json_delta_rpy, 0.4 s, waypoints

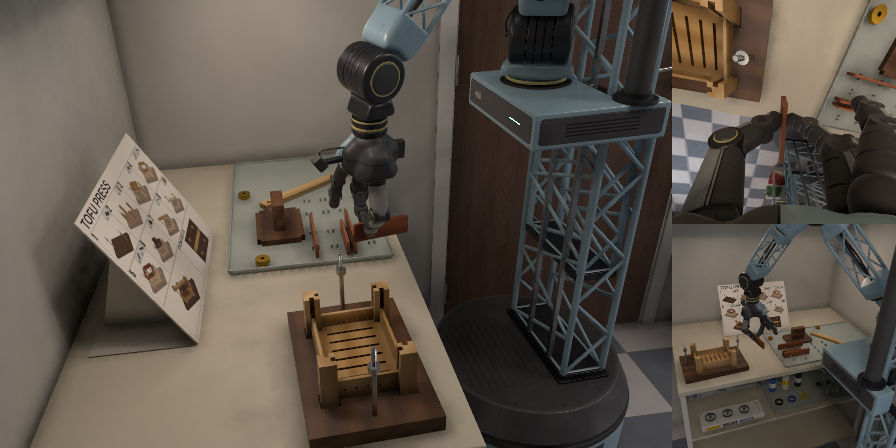R 549 359 173, 2 -8 -100, 16 -98 8, 1, tips 0 -13 175, 30 96 176, 0 11 177, -30 98 176. Camera 752 1290 687, -13 -87 -48, -98 18 -4

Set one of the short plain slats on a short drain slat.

{"arm": {"position": {"x": 37.8, "y": 89.4, "z": 8.8}, "rotation": {"roll": 0.3, "pitch": 0.1, "yaw": -4.2}, "thumb": {"thumb_x": 0.0, "thumb_y": 15.9, "thumb_z": -7.4}, "index": {"index_x": 0.0, "index_y": -0.4, "index_z": 0.2}, "middle": {"middle_x": 0.0, "middle_y": -26.0, "middle_z": -13.4}, "ring": {"ring_x": 0.0, "ring_y": -0.1, "ring_z": 0.1}}}
